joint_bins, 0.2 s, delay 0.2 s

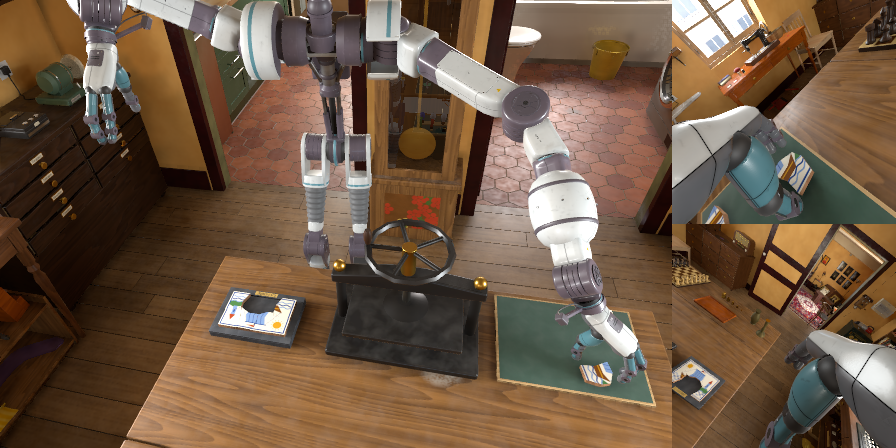R joints 12 115 17 118 98 -61 38, 561 -408 580, 0 0 -100, 100 0 0, 119, tips 21 -14 152, 30 130 154, 6 130 155. L joints 90 52 -112 47 64 -46 81, 795 751 57, 1 1 -100, -47 -88 -2, 82, tips 21 -7 153, 30 -110 155, 6 -110 154. Torso joints 546. Base. Camera 1468 242 1098, -73 -13 -67, -12 99 -6

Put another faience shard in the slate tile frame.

129 128 128 128 128 128 128 255 128 128 128 128 128 128 128 128 128 128 129 128 129 128 128 129 177 128 128 128 128 128 128 128 128 128 128 128 128 128
